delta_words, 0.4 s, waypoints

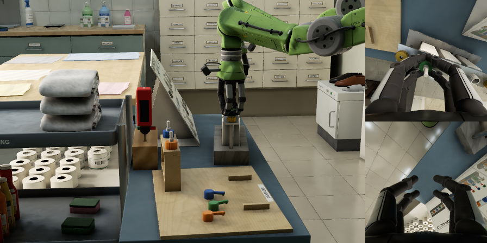R 180 350 1899, 0 100 0, -70 0 -72, 30, tips 19 -23 146, 18 23 147, -18 23 147, -18 -23 147. L 137 373 1532, 0 100 -1, -25 1 97, 0, tips 19 4 145, 18 -7 146, -18 -9 145, -18 9 146. Base. Camera 519, 0 26 97, 100 1 0

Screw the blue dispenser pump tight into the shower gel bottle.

R right 0 tipaway 0 open 1t500500500i500500500m500500500r500500500 L up 1 cw 51t499488494i500519490m500518491r500480490 B500500500
